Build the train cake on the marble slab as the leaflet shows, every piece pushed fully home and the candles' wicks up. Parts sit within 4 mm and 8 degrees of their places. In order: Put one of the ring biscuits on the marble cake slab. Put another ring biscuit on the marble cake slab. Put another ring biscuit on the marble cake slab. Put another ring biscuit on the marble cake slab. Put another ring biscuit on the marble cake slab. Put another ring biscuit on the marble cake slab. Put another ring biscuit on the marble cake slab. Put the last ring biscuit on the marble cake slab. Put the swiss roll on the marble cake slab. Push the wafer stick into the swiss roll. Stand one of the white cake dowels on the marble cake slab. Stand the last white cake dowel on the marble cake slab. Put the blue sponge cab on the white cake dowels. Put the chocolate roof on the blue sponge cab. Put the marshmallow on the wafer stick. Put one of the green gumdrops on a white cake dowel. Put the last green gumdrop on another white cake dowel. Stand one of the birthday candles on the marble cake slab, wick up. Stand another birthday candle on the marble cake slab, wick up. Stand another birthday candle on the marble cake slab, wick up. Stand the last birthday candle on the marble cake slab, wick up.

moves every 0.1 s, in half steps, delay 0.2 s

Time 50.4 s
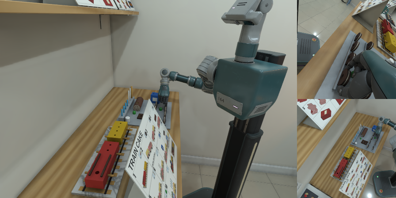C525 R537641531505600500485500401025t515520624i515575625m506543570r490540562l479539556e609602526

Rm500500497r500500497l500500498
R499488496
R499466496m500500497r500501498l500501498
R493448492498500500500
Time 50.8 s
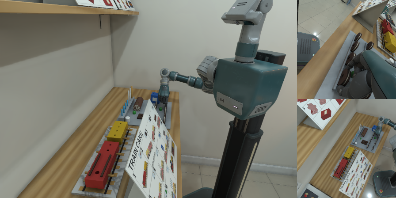C525 R537641531505600500485500401025t515520624i515575625m506544567r491540559l479540553e609602526

R481442483
R464446469496500501500m500501498r499501499l500501499
R447450453494500501500
R433454442492500500500
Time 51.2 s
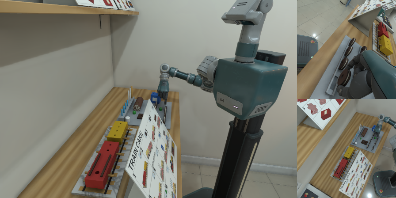C525 R534630528505600498485499401025t515520624i515575625m506544564r490541557l479541552e606600529

R422460436492498500500r500501499
R417470430491500502500e428494521
R418476428491500502500
R418482428491500502500
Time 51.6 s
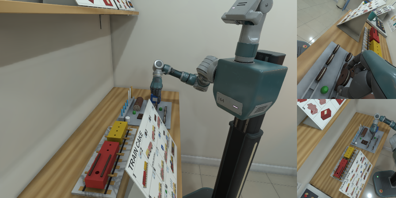C525 R519622516504600492486493401025t515520624i515575625m506545563r490542556l478541551e592600533

R416486428489500502500
R416490428489500502500
R416494428491500502500
R416496428491500502500e420478503
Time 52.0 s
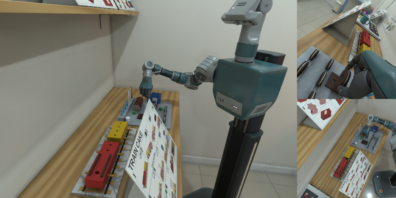C525 R502619501504599486486487402025t515520624i515575625m506545563r490542556l478541551e576598535

R416498428491500504500e420474501
R415502430491500504500e418470498
R416504428491500504500
R416508428491500502500
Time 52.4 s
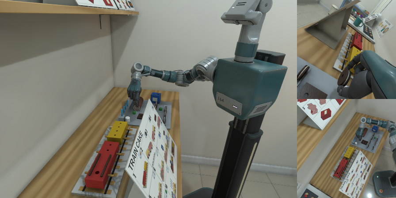C525 R484619487503598480487481403025t515520624i515575625m506545563r490542556l478541551e560593535

R416510428491500502500
R417514430491500504500
R419518433491500504500
R424526436491500504500
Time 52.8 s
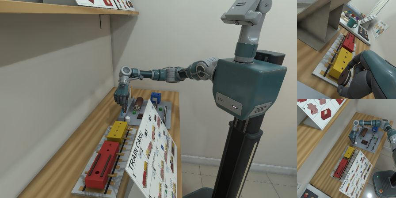C525 R467621472503597475488476404025t515520624i515575625m506545563r490542556l478541551e542588531

R431532440491500504500
R442542446491500504500
R458550458493500503500
R476554472495500503500
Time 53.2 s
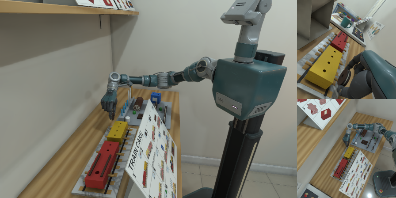C525 R452627461502595469488469406025t515520624i515575625m506545563r490542556l478541551e529595518

R489556485495500503500
R497546495
R500526498
hold
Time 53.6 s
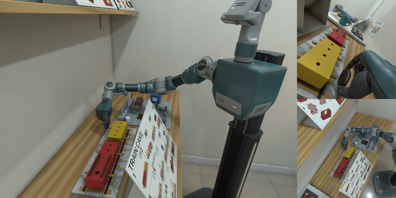C525 R448638457501594466489466407025t515520624i515575625m506545563r490542556l478541551e527601511

hold
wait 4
R506496499
hold
hold
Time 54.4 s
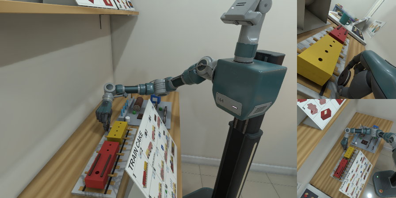C525 R448639457501594466489466407025t515520624i515575625m506545563r490542556l478541551e527601510

hold
R508500500500500498500
R515502499
R519500498500498498500
R521500497
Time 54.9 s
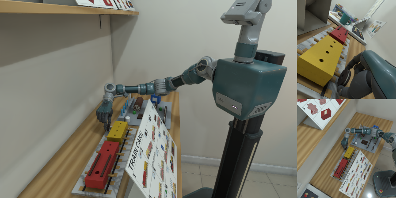C525 R449639457502594466488467406025t515520624i515575625m506545563r490542556l478541551e528601511

R521498497
R523500497
R523498497
R523498497
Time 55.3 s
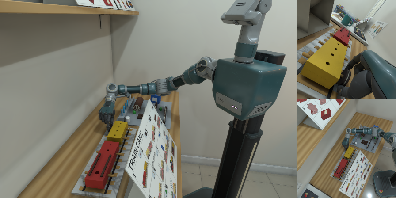C525 R453639457502594466489467406025t515520624i515575625m506545563r490542556l478541551e530602513

R517498498498500500500
hold
hold
hold
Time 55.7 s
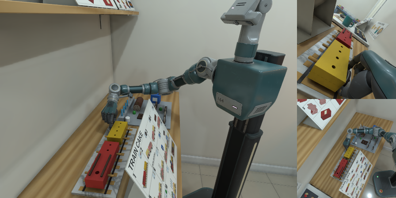C525 R456639456503594466489466407025t515520624i515575625m506545563r490542556l478541551e533602515

hold
Rt501506499i501494499
R502498498t501500500i500499500
Rt500499500i500501500
Rt500499500i500502500
Rt500498500i500502500
Rt500497500i500502500
Rt500497500i500502500
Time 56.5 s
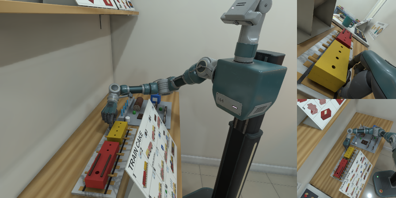C525 R456639456503594466489466407029t515518624i515578625m506545563r490542556l478541551e533602515

hold
hold
hold
R502496500i500499500
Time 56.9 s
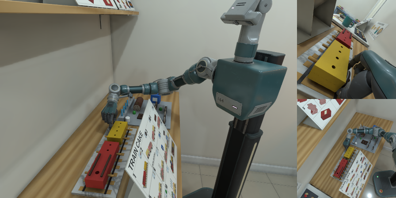C525 R456639456503594465489466407032t515515624i514579625m506545563r490542556l478541551e533602515

R496476501
R491456502
R498450508502500500500m500499505r500500503l500499502
R512460519504500499500m500498507r500499504l500498505
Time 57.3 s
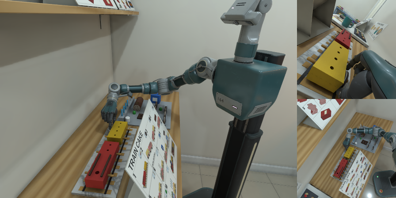C525 R455635457503594465489466407032t515515624i514579625m506545563r490542556l478541551e531601515

R534472540507502495500m500499508r500498507l500499504e521468542
R552484559507502495500m500500506r500499505e541462556
R570492573508500494500m500501504r500499504l500500502
R579496579510500494500r500500502
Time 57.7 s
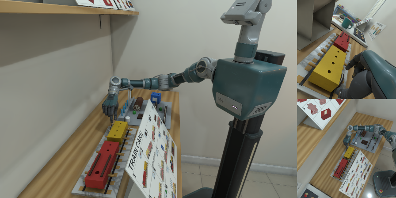C525 R460629464504595469487470405031t515515624i514579625m506543572r490540563l478540556e536594523

R585498576512500492500r500500502
R588500573510500492500m500500501l501500502
R593500572510500490500
R595502570510500490500
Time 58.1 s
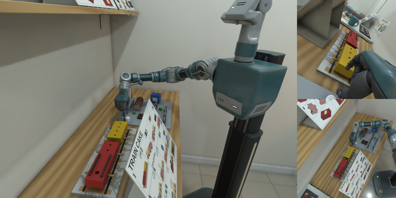C525 R476629480508597476486477404031t515515624i514579625m506544574r490540566l478540558e551587535

R596502566512498492500l500499501
R598502565512498492500
R599502561510498492500
R601504560510500490500
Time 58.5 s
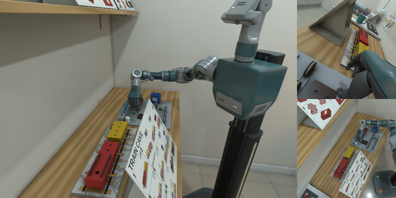C525 R495629494513598483485485402031t515515624i514579625m506543574r490540566l479539559e569591538

R602506556510500490500e586502501
R603508554512500490500e586496499
R604510550510498490500e586494492
R600510547510498492500e583494488
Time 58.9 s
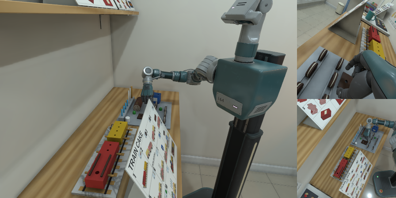C525 R516630506519598490485493401031t515515624i514579625m506544574r490540566l478539560e587592538

R586510538508498493500
R566510527508500493500
R534508514
R511504505
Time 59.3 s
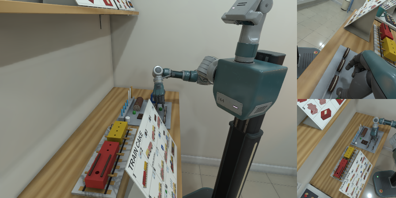C525 R534632515523597496485500401031t515515624i514579625m506544574r490540566l479539560e603591535

hold
hold
hold
R501500496
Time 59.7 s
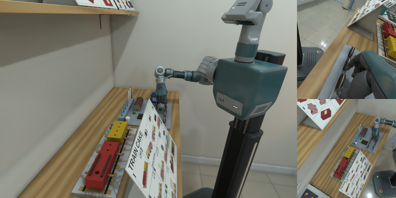C525 R535632516524597497485501401031t515515624i514579625m506544574r490540566l479539560e604591535

hold
Re494520490
Re490542481
Re487554475
Re483550474
hold
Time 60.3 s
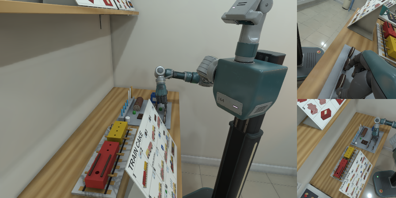C525 R535632515524597497485501401031t515515624i514579625m506543574r490540566l479539560e603598532

hold
hold
R500502498
R498518498500498500500e499494506
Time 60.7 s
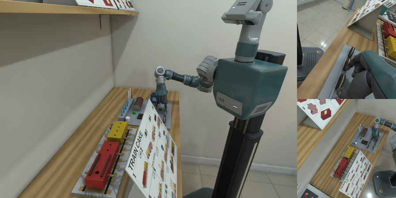C525 R535632515524597497485501401031t515515624i514579625m506543574r490540566l478539560e602601530

R498534498e502484511
R498542498e503488507
R500540498
R500526498
